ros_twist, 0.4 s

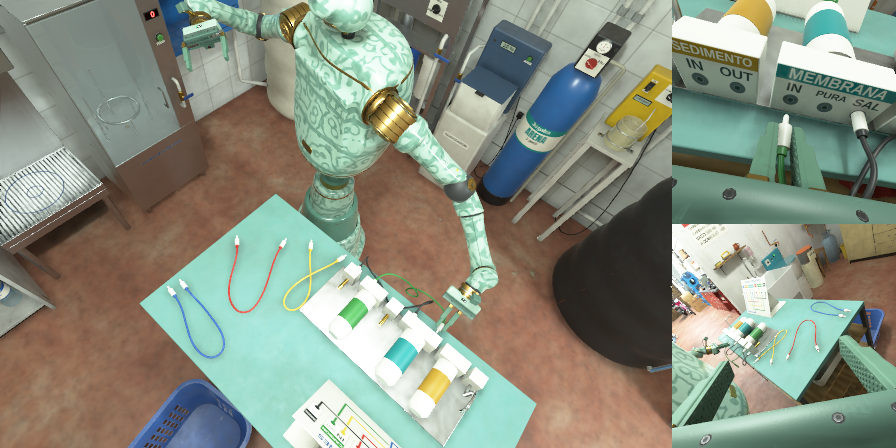R 331 -286 435, 33 89 -31, 86 -41 -29, 110. L 75 714 36, 82 20 -54, 24 -97 0, 14. Base. Camera 636 741 1186, -36 -38 -85, -82 56 9

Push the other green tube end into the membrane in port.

right_twist: {linear: {x: 0.000, y: 0.000, z: 0.000}, angular: {x: 0.00, y: 0.00, z: 0.00}}
right_gripper: {position: 0.110}
left_twist: {linear: {x: 0.024, y: 0.002, z: 0.001}, angular: {x: 0.00, y: 0.00, z: 0.00}}
left_gripper: {position: 0.000}
cmd_vel: {linear: {x: 0.000, y: 0.000}, angular: {z: 0.000}}
